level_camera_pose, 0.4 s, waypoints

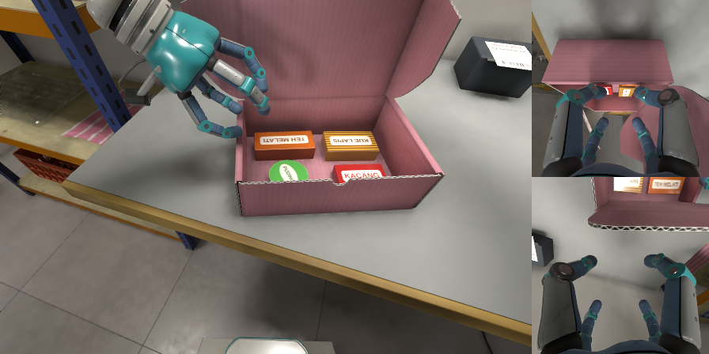R 159 6 439, -3 97 23, -75 -17 64, 86, tips 0 -49 123, 50 0 123, 0 50 123, -50 0 123. L -25 196 278, 68 73 4, -56 48 67, 54, tips 0 34 123, 34 0 123, 0 -34 123, -34 0 123. Base. Head 1 51. Camera 1090, 0 78 63, 100 0 0
R540502360497597523425483564086t500500500i500500500m500500500r500500500 L494549320568573504444548567054t500500500i500500500m500500500r500500500 B500500500 E500500

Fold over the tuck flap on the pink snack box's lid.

R516501358499597524424483563086 L495554320568574504444548567054
